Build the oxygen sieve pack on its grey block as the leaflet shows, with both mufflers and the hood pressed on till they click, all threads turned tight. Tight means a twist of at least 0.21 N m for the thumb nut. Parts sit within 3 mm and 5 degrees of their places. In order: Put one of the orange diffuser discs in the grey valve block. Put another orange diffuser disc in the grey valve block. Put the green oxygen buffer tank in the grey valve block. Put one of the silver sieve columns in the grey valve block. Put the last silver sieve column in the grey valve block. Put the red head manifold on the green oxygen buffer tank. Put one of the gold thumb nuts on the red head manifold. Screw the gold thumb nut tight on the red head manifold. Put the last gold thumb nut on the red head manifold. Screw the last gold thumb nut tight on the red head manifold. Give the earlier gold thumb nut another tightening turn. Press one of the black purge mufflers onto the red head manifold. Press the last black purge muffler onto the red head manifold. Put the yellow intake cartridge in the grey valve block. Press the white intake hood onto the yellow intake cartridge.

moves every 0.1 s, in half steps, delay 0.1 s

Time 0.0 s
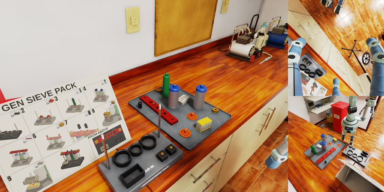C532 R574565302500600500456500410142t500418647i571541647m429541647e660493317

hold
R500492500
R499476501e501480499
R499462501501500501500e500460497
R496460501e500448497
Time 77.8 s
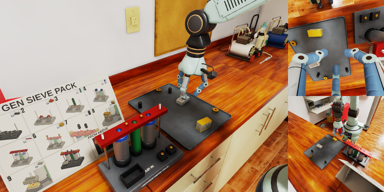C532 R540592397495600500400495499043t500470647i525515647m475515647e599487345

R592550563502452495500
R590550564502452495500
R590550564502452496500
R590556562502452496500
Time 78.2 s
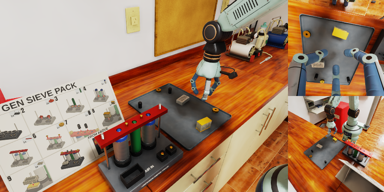C532 R560602411497600499407497463043t500470647i525515647m475515647e600489352

R586560558502454496500
R572562550503466497500
R556562541503478497500
R534556526503486497500
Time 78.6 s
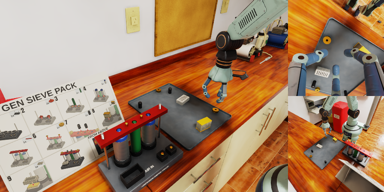C532 R579615424498600499423498436043t500470647i525515647m475515647e601493364

R516544514
R506526505501498498500
hold
R500502500
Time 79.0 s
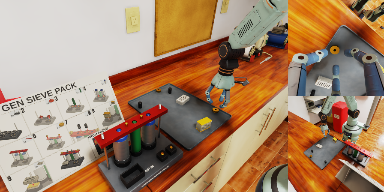C532 R584624428499600500428499431043t500470647i525515647m475515647e601497371

hold
hold
R497510503
R496522505
R497532503
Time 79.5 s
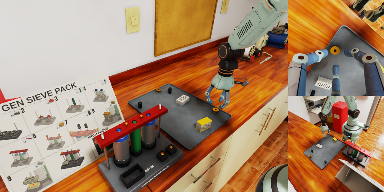C532 R584625428500600500428500431043t500470647i525515647m475515647e600498372

R499536502
R499532502
R498524499
R494512495
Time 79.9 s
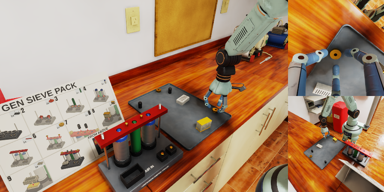C532 R583633428500600500428500431043t500470647i525515647m475515647e598501377

R489504491
R485500489
R483500488
R484500486
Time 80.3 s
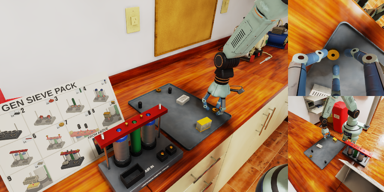C532 R581634427500600500428500431043t500470647i525515647m475515647e597502377

R488500488
R494504495
R499510502
R503514503
